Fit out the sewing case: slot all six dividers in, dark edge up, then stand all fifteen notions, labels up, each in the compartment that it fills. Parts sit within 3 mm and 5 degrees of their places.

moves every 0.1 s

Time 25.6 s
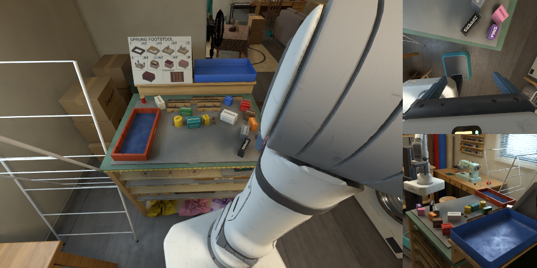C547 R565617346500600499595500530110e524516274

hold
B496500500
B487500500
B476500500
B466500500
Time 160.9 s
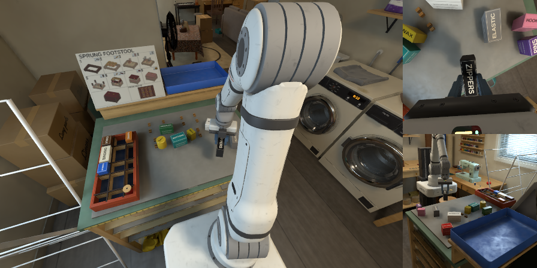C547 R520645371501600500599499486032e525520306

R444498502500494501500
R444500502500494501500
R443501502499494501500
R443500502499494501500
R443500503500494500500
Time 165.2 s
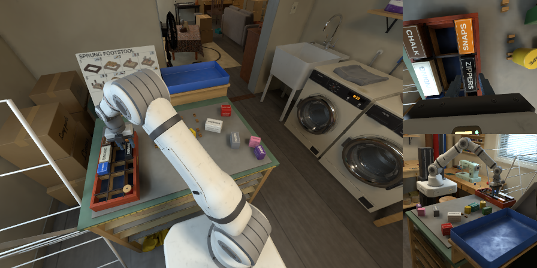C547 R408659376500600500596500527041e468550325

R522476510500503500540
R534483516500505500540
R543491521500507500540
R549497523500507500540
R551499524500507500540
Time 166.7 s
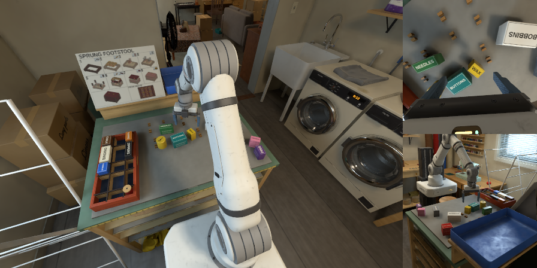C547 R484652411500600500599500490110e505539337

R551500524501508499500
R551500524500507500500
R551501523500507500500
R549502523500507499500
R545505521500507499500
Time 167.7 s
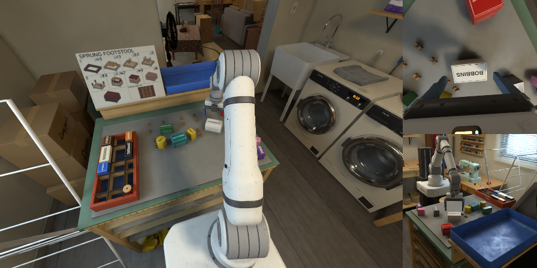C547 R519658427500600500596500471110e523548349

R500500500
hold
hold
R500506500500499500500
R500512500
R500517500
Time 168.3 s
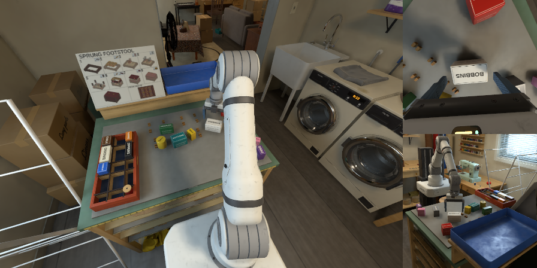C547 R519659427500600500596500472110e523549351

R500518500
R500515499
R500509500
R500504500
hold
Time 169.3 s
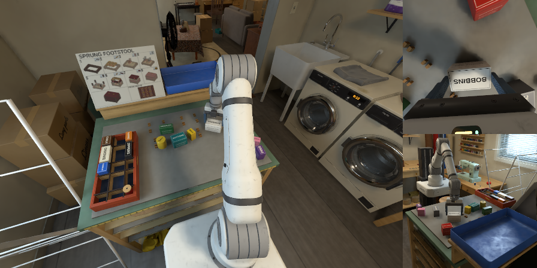C547 R519667427500600500596500472097e522552353

hold
hold
R500490500
R499479499
R493469497500501500500
R486465493500503500500
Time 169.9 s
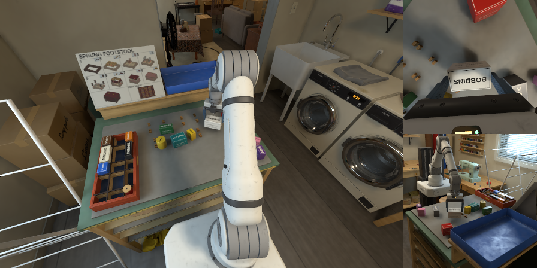C547 R517657426500600500596500471097e522548350

R476468490500506500500
R468474486500508500500
R462481483500509500500
R458486481500509501500
R455492479500510501500
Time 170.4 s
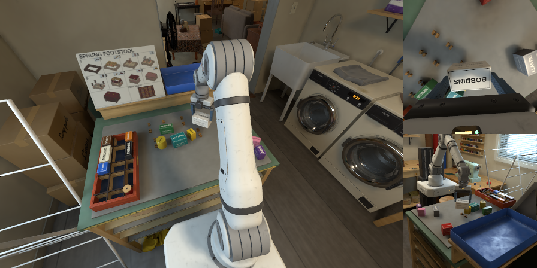C547 R499646418500600501590500457097e515540340

R453495479499511500500
R451497478499511500500
R450498478500512501500
R451499477500512501500
R451499478500511500500
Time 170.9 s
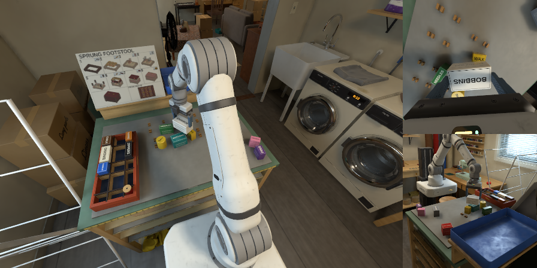C547 R473645406500600500579500438097e503537334

R450500478500511500500
R450500478500512501500
R451499477500512501500
R451499477500511501500
R450499478500511500500
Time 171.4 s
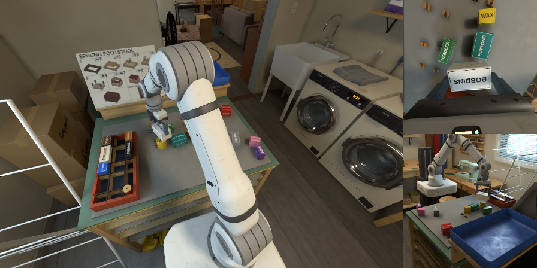C547 R446645395500600500564500423097e492538329

R450500478499512500500
R450500478499512501500
R451499478500511501500
R451499478500511500500
R452500478500511500500
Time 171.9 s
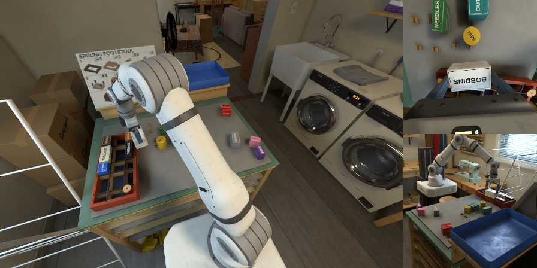C547 R420645383501600500546499411097e479542325

R454501479500511501500
R456500480500511501500
R459501481500510500500
R462502483500508500500
R474503488500506501500
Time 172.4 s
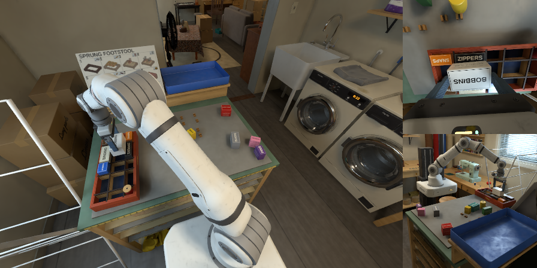C547 R398647373501600500530500405097e467549322

R486503493
R494502497500501501500
R497501499500501500500
hold
hold
hold
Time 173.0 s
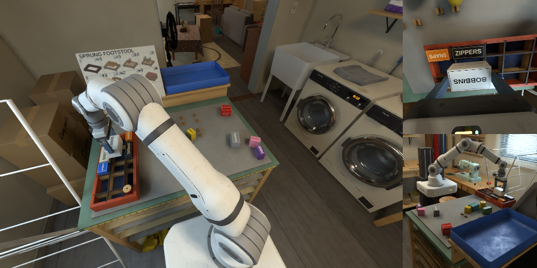C547 R395648372500600500527500404097e464551322

hold
R501509500
R501520499
R501530499
R500531500
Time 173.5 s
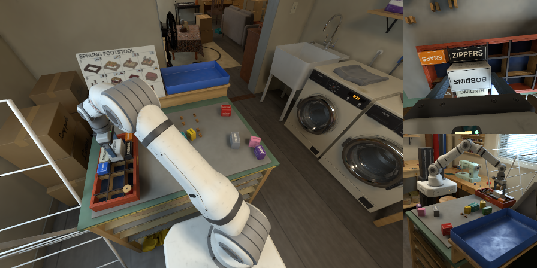C547 R396657372500600500527500404097e462554323

R500525500
R500517500
R501509499
R500504500500500500510
R500500500500500500508
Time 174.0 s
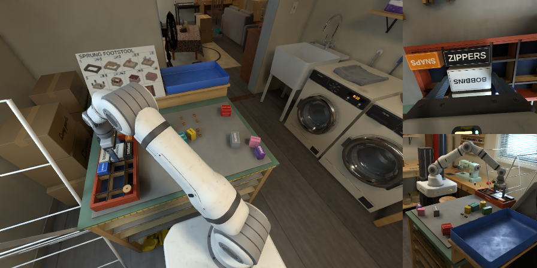C547 R395664372500600500527500404097e460558325

hold
hold
hold
hold
R500491500
R502481501
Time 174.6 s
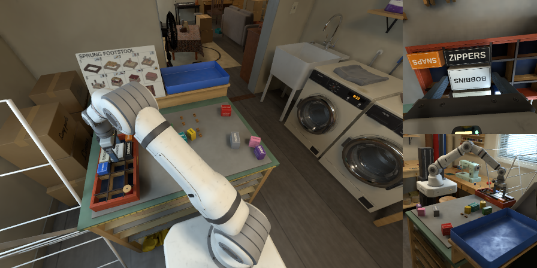C547 R396661372500600500527500404105e461557324

R510477508
R519480517500501500460
R528486526500501500460
R534493531500501500460
R537497533500501500500
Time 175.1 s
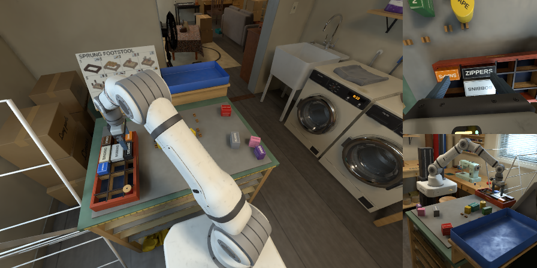C547 R408654384500600500526500403092e468552327

R539499534500501500460
R540500535500502500460
R539500535
R539500535501501499500
R539500535501501499500
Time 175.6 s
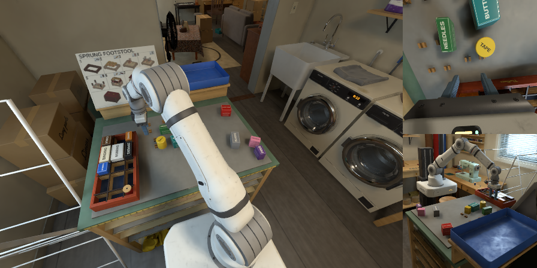C547 R429654402500600500524500403047e478551336

R539500535500502500500
R538501534
R534504531500501500500
R529506526
R519508516501501499500
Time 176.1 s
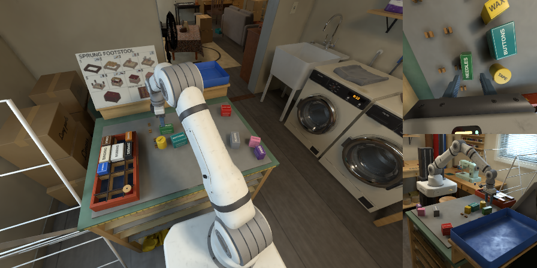C547 R447656418500600500522500402047e487554345

R509508508
R503505502
R501502501500500500500
hold
hold
hold
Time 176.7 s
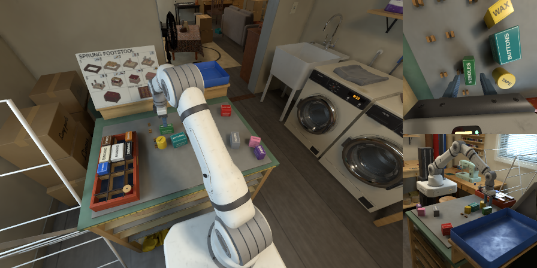C547 R448658419500600500521500402047e488556347

R500506500500501500500
R500512501
R500517501500501500500
R501518500
R501514499
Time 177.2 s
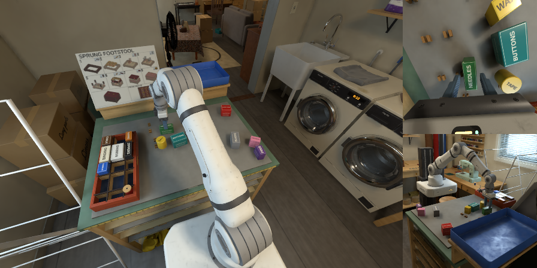C547 R448664420500600500520500402047e487559349

R500509500
hold
hold
R500499500500500500482
hold
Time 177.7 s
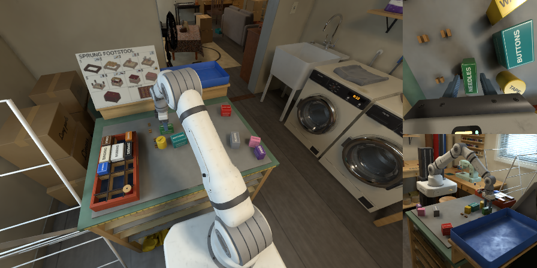C547 R448666420500600500520500402046e486560350

hold
hold
hold
hold
R500491499
R500480498
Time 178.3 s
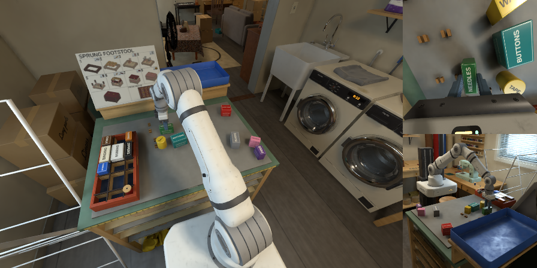C547 R449665420500600500520500402033e487559349

R498470493500497500500
R495467486500492500500
R492469477500486500500
R489474469500482500500
R486480462500478500500
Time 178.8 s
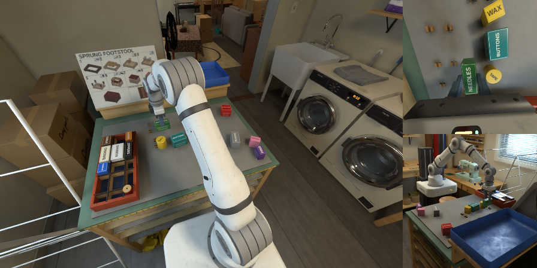C547 R445650410500600500537500407033e488548340

R485486457500476500500
R484491454499474500500
R483494453499473500500
R482497451500472500500
R482498450500471500500
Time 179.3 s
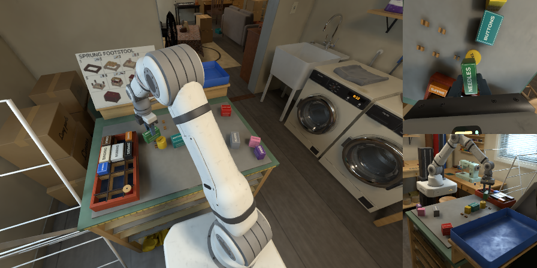C547 R436646386500600500576500435033e487538325

R483499449500471499500
R482500450499471500500
R482500451499471500500
R483500452500472500500
R484500453500473500500
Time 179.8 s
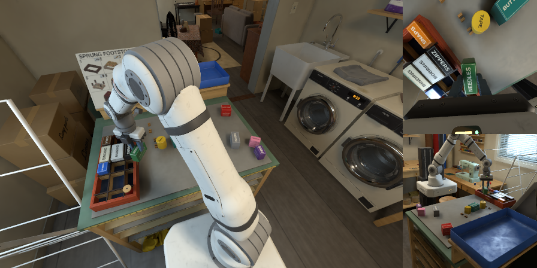C547 R427646360500600501599500484033e484532311

R484501455500474500500
R485501458499476500500
R487502463499479500500
R491502474500485500500
R494503485500491500500
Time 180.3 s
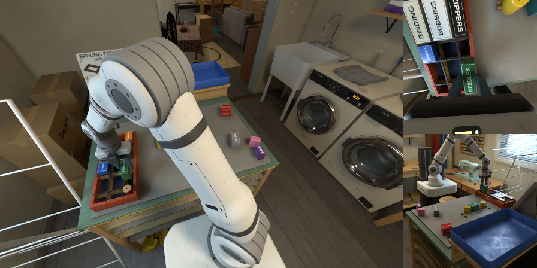C547 R420646341500600500598500522033e482530302

R497502493
R499501498499499500500
hold
R500500500500500500500
hold
hold
